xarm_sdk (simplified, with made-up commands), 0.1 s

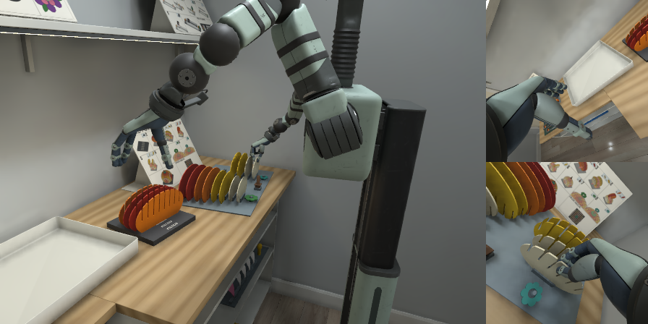R 339 -614 100, 1 18 -98, 100 -7 0, 0, tips 12 34 104, 20 44 105, 4 44 105, -8 34 52. L 440 348 386, 0 0 -100, -100 0 0, 81, tips 13 10 103, 18 -89 104, 3 -89 105, -11 -90 102. Base. Camera 142 951 607, 16 -94 -31, -98 -18 4
right.set_servo_cartesian([339.4, -614.4, 100.4, -180.0, -10.6, 85.9])
right.set_gripper_position(0)
right.move_thumb(12.4, 33.5, 104.3)
right.move_index(19.7, 44.1, 105.1)
right.move_middle(4.3, 44.5, 104.7)
right.move_ring(-8.3, 33.6, 52.0)
left.set_servo_cartesian([439.7, 348.4, 385.6, 179.9, 0.0, -90.0])
left.set_gripper_position(850)
left.move_thumb(12.6, 10.3, 103.3)
left.move_index(17.7, -89.0, 104.3)
left.move_middle(3.4, -89.5, 105.3)
left.move_ring(-10.5, -90.1, 102.1)
base.move(0.0, 0.0, 0.0)

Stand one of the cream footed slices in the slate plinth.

right.set_servo_cartesian([339.4, -614.0, 119.0, -180.0, -10.6, 85.9])
right.move_thumb(13.8, 48.4, 98.5)
right.move_index(18.0, 36.4, 101.5)
right.move_middle(4.2, 38.9, 102.3)
right.move_ring(-8.3, 33.6, 50.4)
left.set_servo_cartesian([439.9, 348.6, 385.5, 179.9, 0.0, -90.0])
base.move(0.0, -0.2, 0.0)
